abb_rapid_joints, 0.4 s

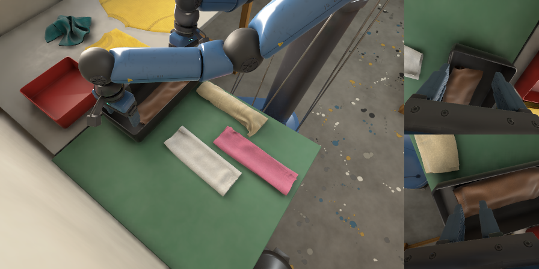R joints -24 -4 120 1 -105 86, 408 -66 904, 18 9 -98, 86 46 20, 28. L joints -13 40 60 6 -97 -130, 649 60 919, 2 -12 -99, 59 -80 11, 75. Torso joints 715. Base. Camera 602 495 1503, -21 -42 -88, -91 42 1
T_ROB_R: MoveAbsJ [-24.1,-3.7,120.0,0.7,-104.5,86.3], vmax, fine, tool0;
T_ROB_R: g_MoveTo 28.1;
T_ROB_L: MoveAbsJ [-12.9,39.6,60.1,6.5,-97.2,-129.8], vmax, fine, tool0;
T_ROB_L: g_MoveTo 75.5;
Set_torso [715.3];
Set_base [0.0,0.0,0.0];

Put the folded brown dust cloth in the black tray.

T_ROB_R: MoveAbsJ [-29.0,-2.4,122.5,-0.4,-103.2,90.9], vmax, fine, tool0;
T_ROB_L: MoveAbsJ [-13.5,40.7,57.1,5.9,-95.2,-132.4], vmax, fine, tool0;
T_ROB_L: g_MoveTo 78.5;
